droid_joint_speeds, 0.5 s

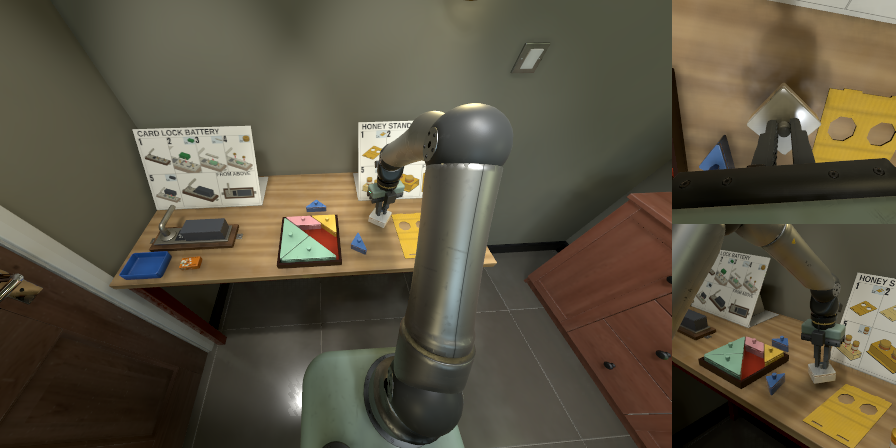R joints 10 32 7 99 -5 50 -16, 567 -51 69, 0 0 -100, 25 -97 0, 14. Torso joints 441. Camera 10 145 650, 66 -4 -75, -6 -100 0

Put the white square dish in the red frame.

[-0.31, -0.25, 0.03, 0.14, 0.03, 0.12, 0.46, 1.00, 0.000]
